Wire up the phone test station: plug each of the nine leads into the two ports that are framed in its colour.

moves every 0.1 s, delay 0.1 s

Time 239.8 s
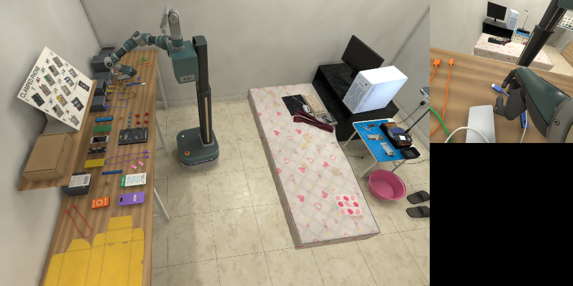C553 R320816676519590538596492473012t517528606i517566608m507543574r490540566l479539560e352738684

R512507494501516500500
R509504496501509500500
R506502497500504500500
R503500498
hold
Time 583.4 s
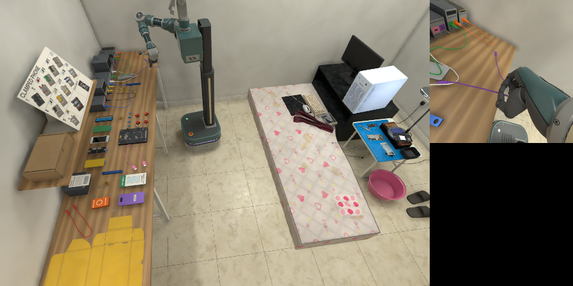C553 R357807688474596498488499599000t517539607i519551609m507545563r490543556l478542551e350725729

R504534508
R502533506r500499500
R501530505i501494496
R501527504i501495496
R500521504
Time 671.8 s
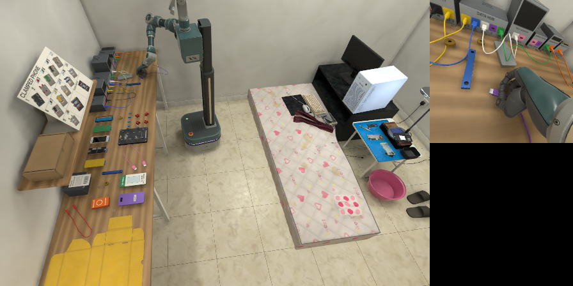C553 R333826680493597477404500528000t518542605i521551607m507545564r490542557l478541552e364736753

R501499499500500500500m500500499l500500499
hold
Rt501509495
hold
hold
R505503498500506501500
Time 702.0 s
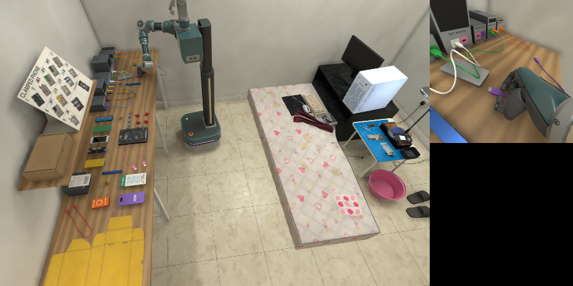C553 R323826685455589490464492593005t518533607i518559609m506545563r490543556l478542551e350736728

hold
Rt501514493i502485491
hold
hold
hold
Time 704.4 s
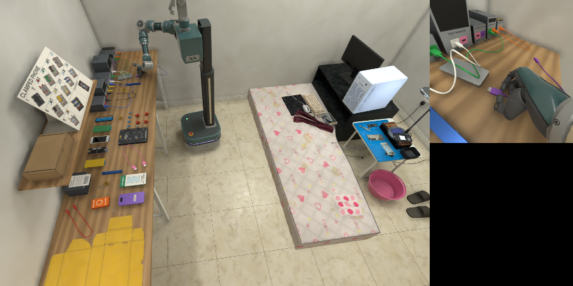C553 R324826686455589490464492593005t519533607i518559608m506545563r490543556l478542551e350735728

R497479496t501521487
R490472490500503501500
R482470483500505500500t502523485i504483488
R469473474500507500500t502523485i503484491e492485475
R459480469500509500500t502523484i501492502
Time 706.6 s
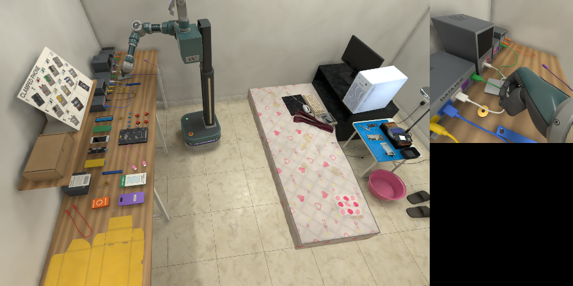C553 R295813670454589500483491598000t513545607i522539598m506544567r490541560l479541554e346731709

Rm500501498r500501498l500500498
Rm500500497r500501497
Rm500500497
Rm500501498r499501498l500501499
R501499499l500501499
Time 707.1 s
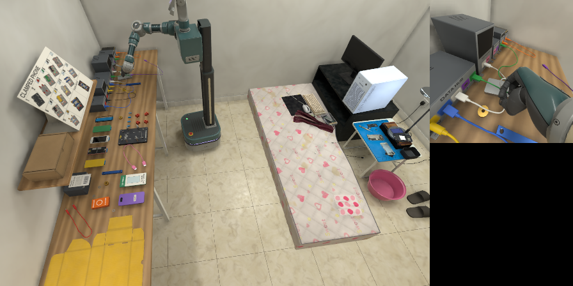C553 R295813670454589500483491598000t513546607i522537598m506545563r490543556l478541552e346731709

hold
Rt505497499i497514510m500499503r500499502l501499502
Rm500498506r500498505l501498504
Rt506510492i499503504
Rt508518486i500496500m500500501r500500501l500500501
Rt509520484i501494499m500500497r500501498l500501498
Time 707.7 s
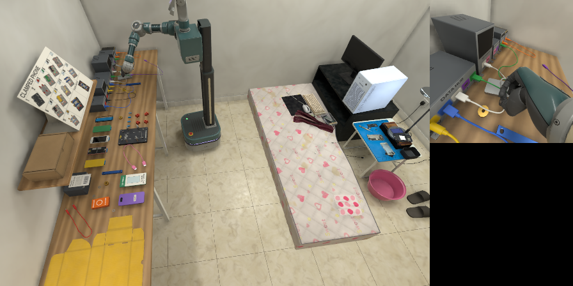C553 R295813670454589500483491598000t512546607i522538598m507543569r490541561l478540555e346731709

Rl501501498
Rm500500497r500501497l501501498
Rm500501498l500501498
Rm500501498r500501498
Rt505497499i497515509m500500501r500500501l500499501
Rt505496499m500499505r500499505l501498504
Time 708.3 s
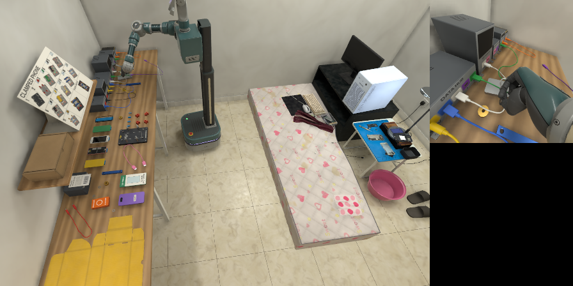C553 R295813670454589500483491598000t512546607i522537599m507544564r490542557l478541552e346731709

Rt507510492i499503503m500499506r500498506l501498505
Rt508517487i500496500m500500502r500499502l501500502
Rt509519485i501494499m500501498r500501498l500501498
Rm500500497r500500497l501501498
Rm500500497r500501497l500501498
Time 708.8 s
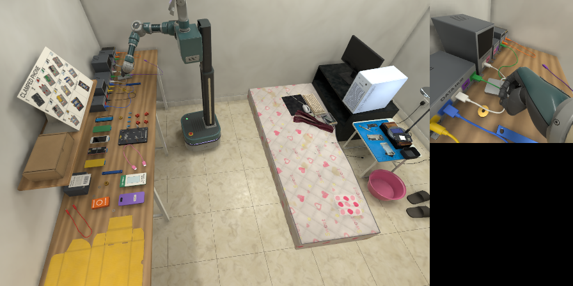C553 R295813670454589500483491598000t512547607i522537598m507544567r490542560l479540554e346731709

Ri501496498m500500497r500501497l500501498
hold
Rm500501498r500501498l500501498
hold
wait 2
R503496500t509516486i501497499
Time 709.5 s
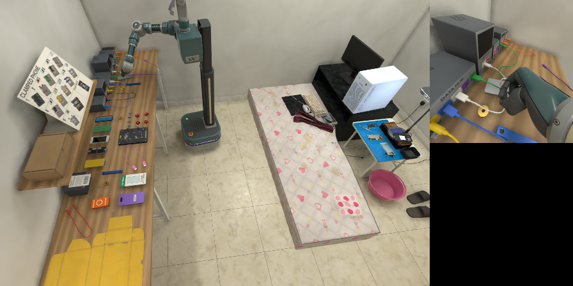C553 R295813670454589500483491598000t512547607i522537598m507545563r490543556l478542551e346731709

R506493502t507511491i499502503m500499503r500499502l500499501
R510490504t505498497i497513508m500499504r500499504l501499504
R515489507t505498499i497513509m500499506r500498506l501498505
R520490510500499499500t505493499i497517509l500499503
R525493514500499498500t506499500i498511509l500500502
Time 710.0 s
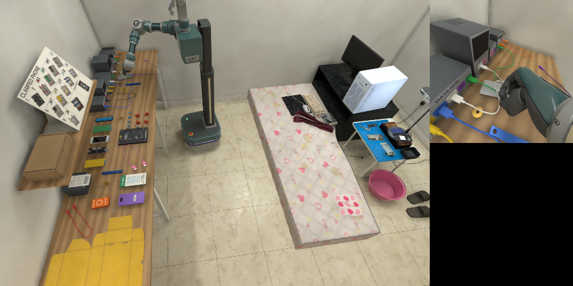C553 R301809673455589500482491598000t511544607i522541599m507544569r490541562l478540556e346728714

R528499517501499498500t505494499i497515509m499500502r500500502l500500502
R530505519501498498500t504489500i496520509m499500502r500500502
R528507517501498497500t504484500i496525509m500500502r500500502l500500502
R524506515m500500502r500500502
R518504510500499498500t503493500m500500502l500500501
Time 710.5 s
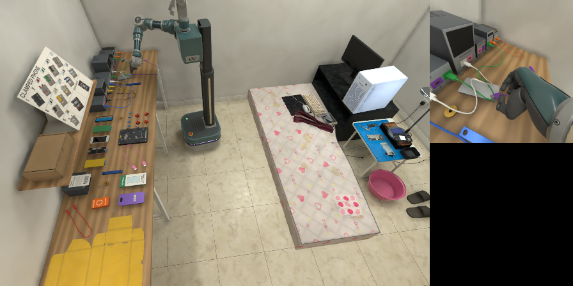C553 R314811681458591499480491598009t515530607i518564608m506544572r490541565l478540558e348727724

R512503507500499499500m500500502
R507501503m500500502
Rl501499501
R501500499
hold
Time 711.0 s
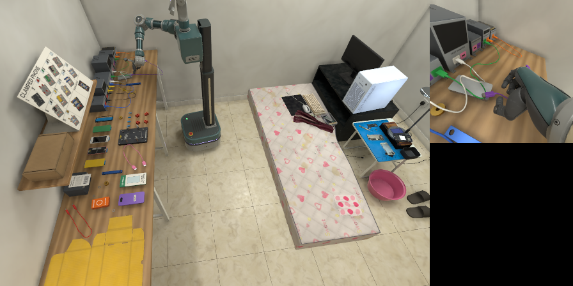C553 R317812683459591499479492597012t517528607i517566608m506543574r490541566l479539559e349728726

hold
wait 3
R500502501498492499500
R498505502495485497500
R497507504494481496500
R496507504493481496500
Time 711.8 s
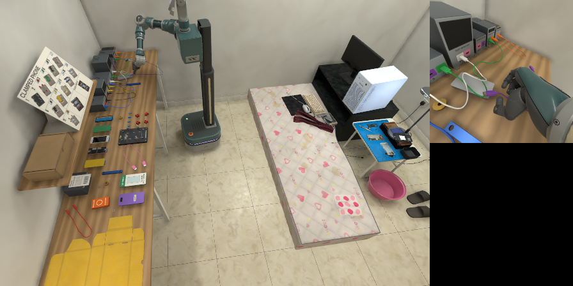C553 R316813683462592490466497594012t517528607i517566608m506543574r490541566l479539560e352726733

R497507503493481497500
R497507502493481497500e516505534
R497507503494481497500e518506533
R497506504494483497500e518507530
R498503502496489498500e512504519
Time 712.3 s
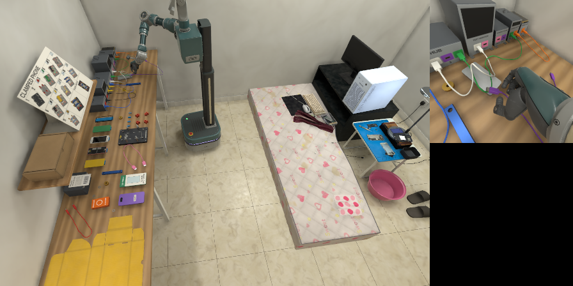C553 R315818684476592469437510577012t517528607i517566608m506543574r490541566l479539560e360728748

hold
hold
R501499499500500500500
hold
hold
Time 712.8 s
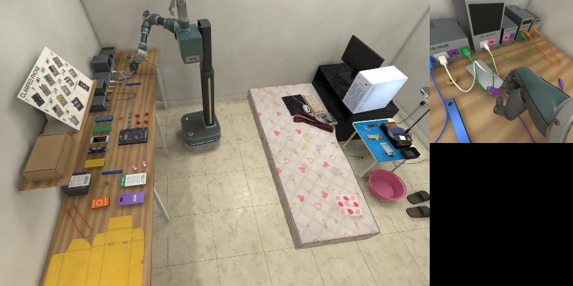C553 R314818684479591465432513572012t517528607i517566608m506543574r490541566l479539560e361728750

R502500499
hold
hold
hold
R498503500498499499500
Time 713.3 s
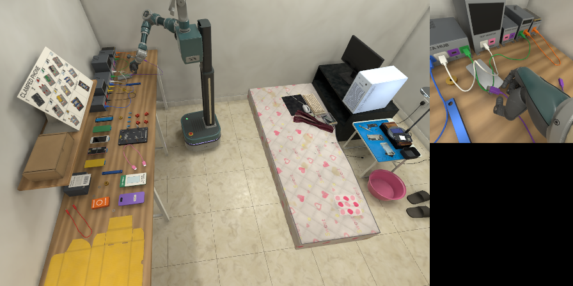C553 R314818684479591465432513573012t517528607i517566608m506543574r490541566l479539560e361728750

R495506500496497497500
R494509500495496496500
R494510498496496496500e504507505
R497509497
R500506497
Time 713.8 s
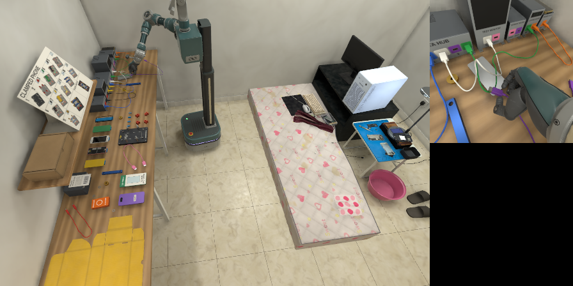C553 R312823684487590458430521568012t517528607i517566608m506543574r490541566l479539560e362731751

R502503497
hold
R502499499499500500500
Ri500499500
hold
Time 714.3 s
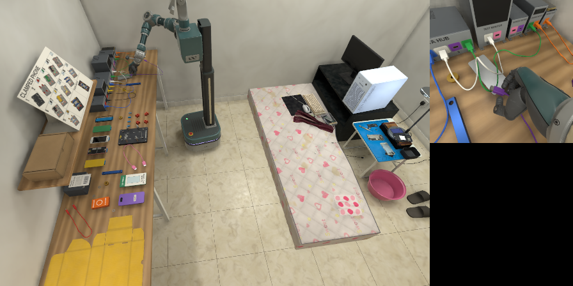C553 R312824683487590457430522568012t517528607i518566608m506543574r490541566l479539560e362731751

hold
Rt500501500
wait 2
Rt500505500i500495500
hold
Ri500495500
Ri501495500
Rt500499499i500498499
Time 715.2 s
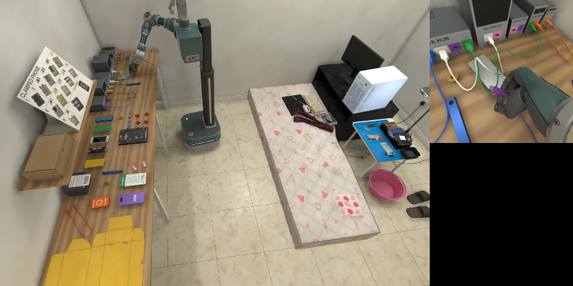C553 R312824683487589457430522568005t517532607i518561608m506543574r490541566l479539560e362731751

Rt501503497i501495497m500500498r500500498l500500498
Rt501507495i501493495m500500497r500500497
Rt501508496m500500497l501500497
Rt501509496i502491496m500500497r500500497
Rm500500497r500500497l501501498
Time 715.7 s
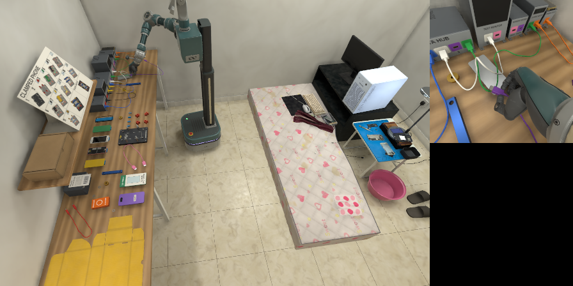C553 R312824683487589457430522568004t518532606i518560607m506544571r490541563l479539557e362731751

Rm500500497l500500498
Rm500500497r499500497l500500498
hold
R501498499t501510495i501490495m500500497r500501497l500501498
R503496500501500500500m500500497l500501498
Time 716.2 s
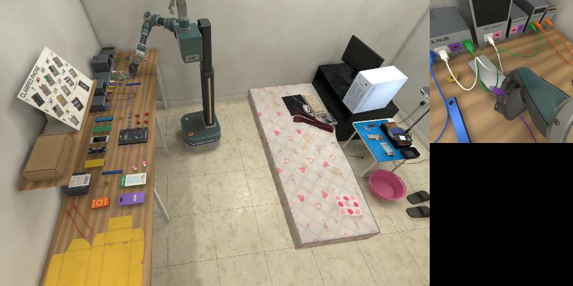C553 R312824683487589457430522568004t518533607i519559608m506544567r490541559l479540554e362731751

R506494500502502501500m500500497r500501498l500501498
R510493500503506501500m500501498
R512494498505510501500
R514497497508513502500m500501499r500501499l500501499
R516499497509515502500
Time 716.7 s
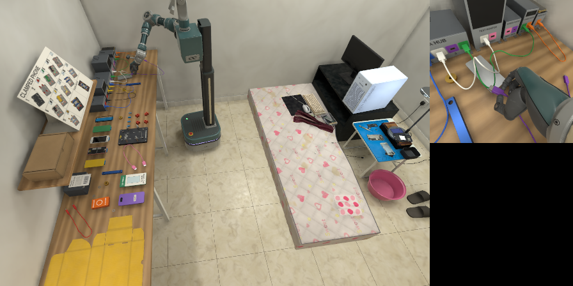C553 R316821684482591464436517575005t518533607i518559608m506545563r490541557l478541552e360731748

R517500498509516502500
R517502498509517502500
R518505498509517501500
R518507498508516500500
R519509498507516499500
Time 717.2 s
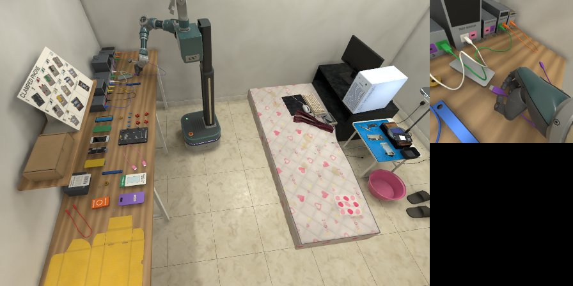C553 R324823684471595487463501593005t518533607i518559608m506545563r490542556l478542551e353736735

R516510498505513499500
R512510498504509499500
R506508499502505499500
R503505499
R501502500500501500500
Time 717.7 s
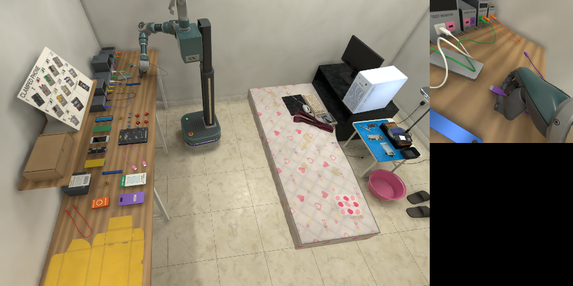C553 R329827683471596497477496597005t518533607i518559607m506545563r490542556l478542551e351742729

hold
hold
R501500499
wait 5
R501500500t500511494r499501500
R501501500
hold
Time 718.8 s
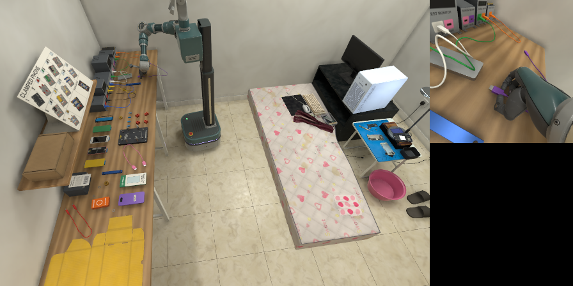C553 R329827683471596497477496597005t518533607i518559608m506545563r490543556l478542551e351742729

R501500499
hold
hold
Rt500508496i501492497
Rt500503499i500497499
Rt500499500i500501500
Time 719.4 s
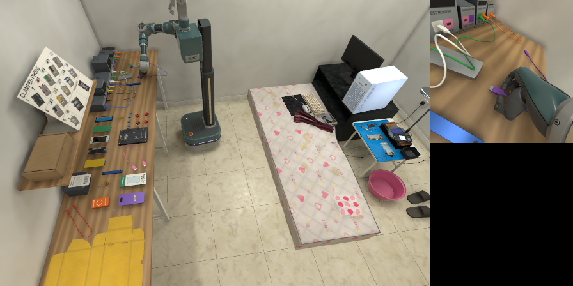C553 R329828683471596497477496597005t518533607i518559608m506545563r490543556l478542551e351742728

Rt500498500
Rt500498500i500502500
Rt500497500i500502500
Ri499503500
Rm500500501r500500501l500500501
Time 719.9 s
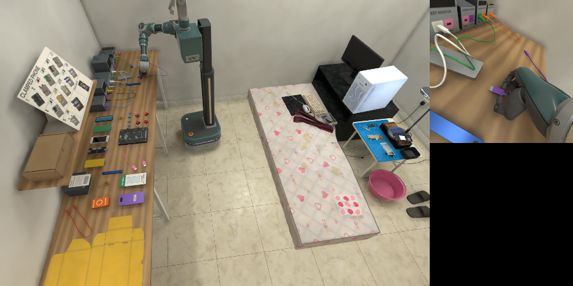C553 R329828683471596497477496597009t518529607i518562608m506545563r490543556l478542551e351742729

hold
Ri500501500
hold
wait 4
R502496500500496498500
R503494500499492496500
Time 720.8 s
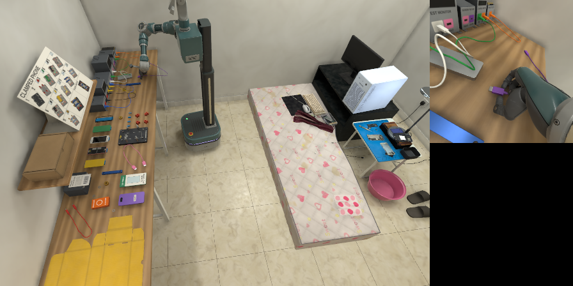C553 R329828683471596497477496597011t518529607i518564608m506545564r490543557l478542552e352742729

R502494500499493497500t500501500m500499504r500500502l501498502
Rm500500506r500498506l500499503
Rm500500506l501498505
Rm500500506r500500503
Rr500500502l501499504
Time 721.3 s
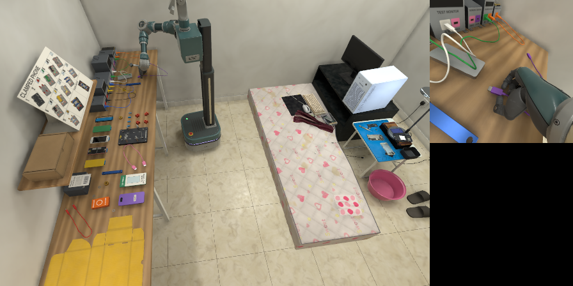C553 R329826683475597494469498595010t518529607i518564608m506544570r490541563l478540556e352740731

Rm500499503r500500502l500500502
Rl500500502
Rm500500501r500500502
Rr500499501
Rr500499501
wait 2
R502500500
hold
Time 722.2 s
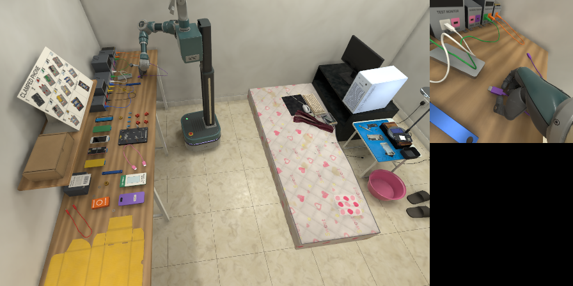C553 R329826683475597494470498595010t518530607i518564608m506544574r490540566l478539559e352740731

hold
hold
Rt500505500i501495500
hold
Ri501495500
Rt500498499i500499499
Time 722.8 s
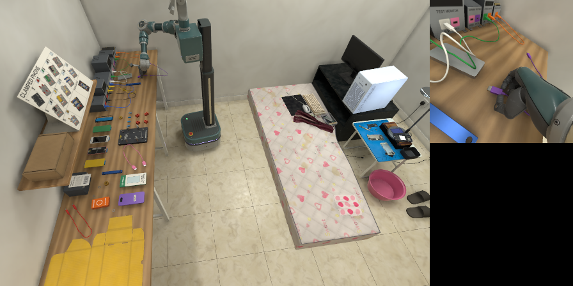C553 R330826684475597494470498595005t518533607i518561609m506544574r490540566l478539559e352740731

Rt500502497i500496497m500500499r500500499l501500499
Rt501506496i501493496m500500497r500500497l501500497
Rt501509496i501492496
Rm500500497r500500497
Rt501509496i502491496m500500497r500500497l501501498
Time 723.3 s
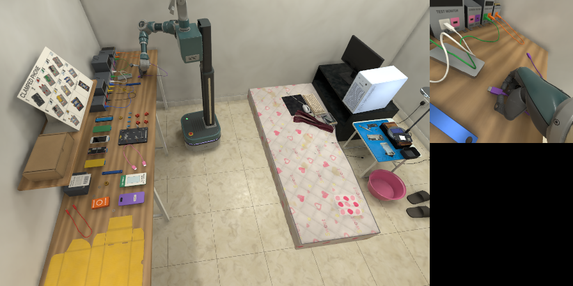C553 R330826684475597494470498595004t518533606i518560607m506544571r490540563l479539557e352740731

Rm500500497l501501498
Rm500500497r500500497l500500498
Rm500500497r500501497l500500498
hold
R501498499t501513494i502487493m500500497r500501498l500501498
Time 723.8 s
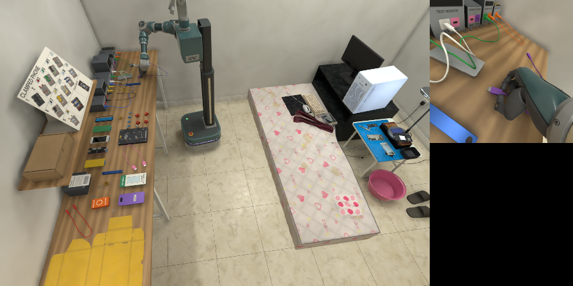C553 R330826684475597494470498595004t518533606i519560608m506544566r490541559l479540553e352740731

R501496499t501514493i502485492m500500497r500501498l500501498
R501491499t501515492i501485491
R501485499t502516492i500485491m500501498l500501499
R497479496500501500500r500501499l500501499
R490475490500502502500
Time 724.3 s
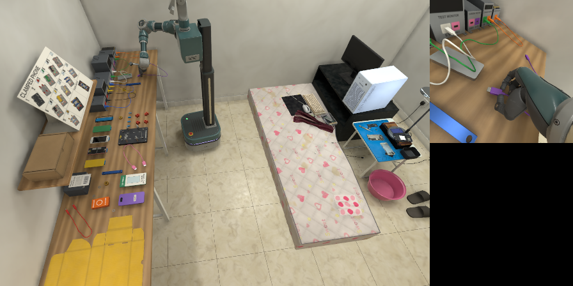C553 R329821683475597494470498595004t517533607i519559608m506545563r490542557l478541551e352737732

R481475483501503504500
R471477477502505506500e490488474
R462482474502506507500e490492470
R455488475501507508500e491497466
R451497480501507508500e494506469
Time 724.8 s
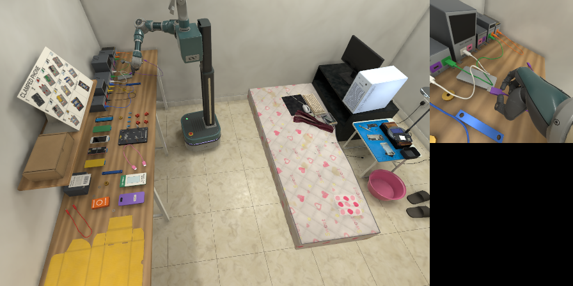C553 R309811672464593500480493598004t518533607i519559608m506545563r490542556l478542551e348733720

R449506485500506509500e495509468
R453515490500505508500e498514473
R460519493499503507500
R470518496500502506500
R480515498500501505500
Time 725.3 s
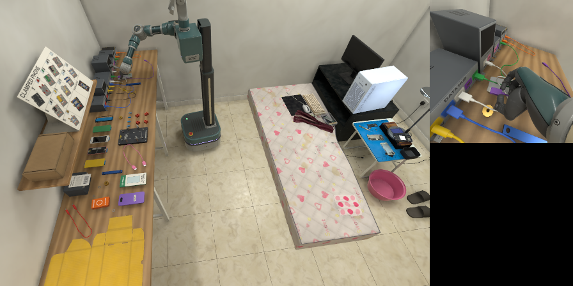C553 R289817668455589503488491599004t518533607i519559608m506545563r490542556l478542551e346739706

R490510500
R497505500
hold
hold
hold
hold
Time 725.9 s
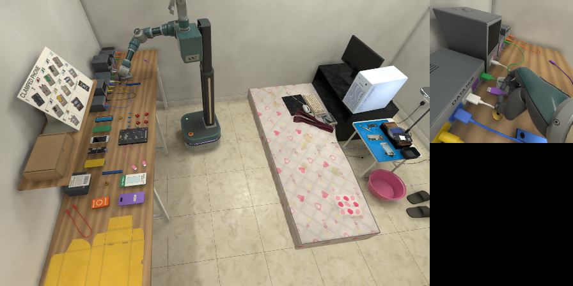C553 R286820668453588503488491599004t518533607i519559608m506545563r490542556l478542551e347742704

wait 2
R498499499498501500500
R494499499496502499500
R490499499493504497500
R488499498492505497500
R489498498492504497500
R492499498494503498500
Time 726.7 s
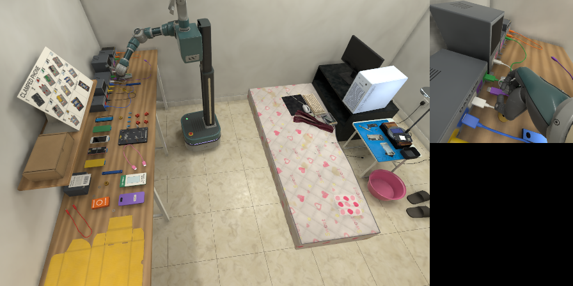C553 R282820668456590497494501600004t518533607i519559608m506545563r490542556l478542551e347742704

R496499499
hold
hold
hold
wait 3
R499499499
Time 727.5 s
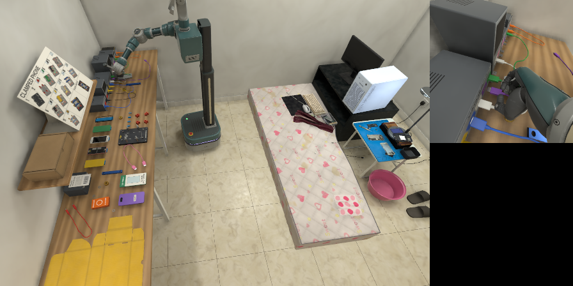C553 R280820667457590494496505600004t518533607i519559608m506545563r490542556l478542551e347742704

R497499499
R496499499
R496499499500500501500
R495499499500501501500
R496500499500502501500
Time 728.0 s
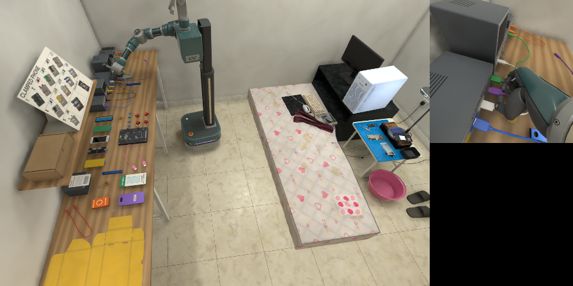C553 R278820667456590495497505600004t517533607i519560608m506545563r490542556l478542551e347742702

R497500499
R497500500500501500500
R498499500
hold
hold
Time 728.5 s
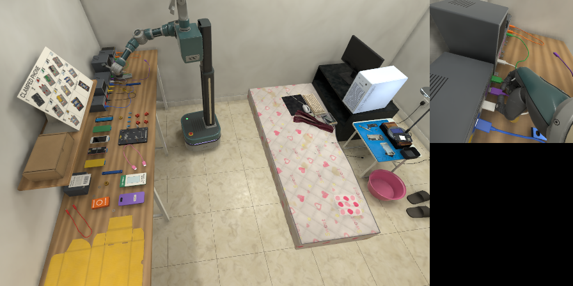C553 R278820667456590495499504600004t516533607i519560609m506545563r490542556l478542551e347743701

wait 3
R500499500500499500500t503517491i503483490r499501499
R503499501500498501500
R505500501500497501500
R507500501
hold
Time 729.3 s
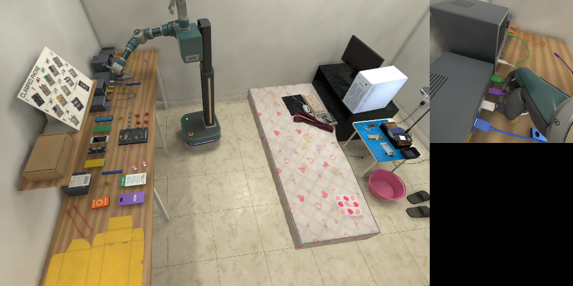C553 R279820667456590494496504600004t517533607i518559609m506545563r489543556l478542551e347742703

R503499500500499500500
hold
hold
hold
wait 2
R500498500503503499500
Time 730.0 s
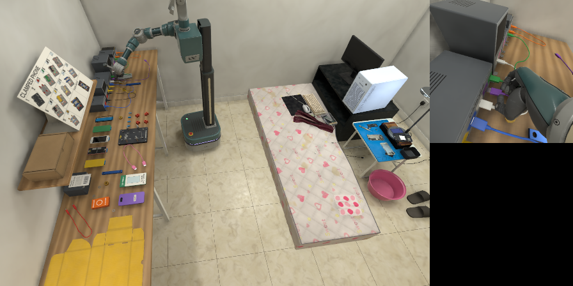C553 R279820667456590494495504600004t517533607i518559609m506545563r489543556l478542551e347742704

R499497500505505498500
R500498498504504498500
hold
R501499500
hold
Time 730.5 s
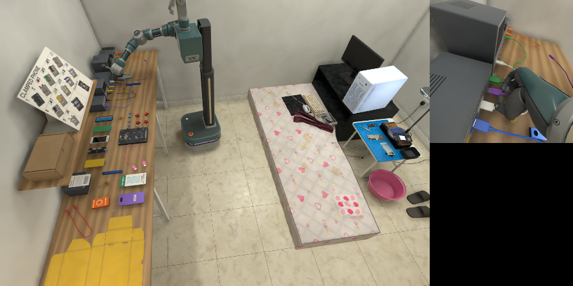C553 R279820667458591500500500600004t517533607i518559609m506545563r489543556l478542551e347743699

hold
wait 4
R500499499
R498499498500501500500
R497499498500502500500
R498499498500503500500
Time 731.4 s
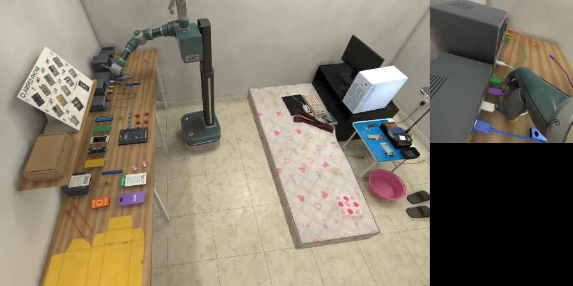C553 R278820667458591501501500600004t517533607i518559609m506545563r489543556l478542551e347743698

R498499499
hold
hold
hold
hold
hold
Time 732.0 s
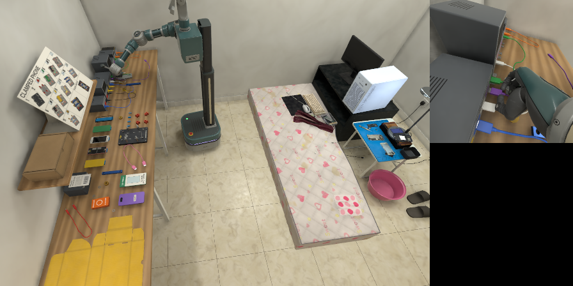C553 R278820667458591502503500600004t516533607i518559609m506545563r489543556l478542551e347744696

hold
R500499499500498500500
R502499498500496500500
hold
hold
hold
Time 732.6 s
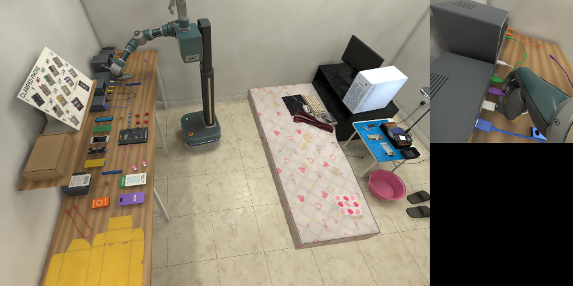C553 R278820667458591500500500600004t517533607i518559609m506545563r489543556l478542551e347743698

hold
hold
hold
hold
hold
R500500500
